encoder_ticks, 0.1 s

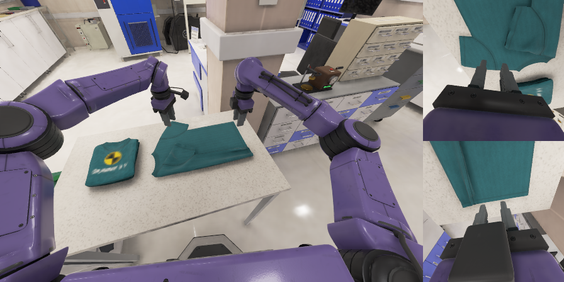R joints 93 32 101 77 -45 -127 -11, 580 -166 126, 1 0 -100, 98 19 1, 32. L joints 116 20 60 65 90 100 -105, 606 135 125, 1 0 -100, -93 37 -1, 32. Torso joints 627. Base. Head -5 50. Camera 120 -7 540, 65 -6 -76, -9 -100 0
3103,2415,3192,2923,1532,600,1924,32,3369,2270,2736,2792,3070,3189,855,32,627,0,0,2048,1991,2616

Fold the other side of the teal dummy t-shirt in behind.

3101,2412,3193,2916,1531,599,1920,32,3366,2266,2735,2783,3070,3191,850,32,627,37,0,2048,1989,2616
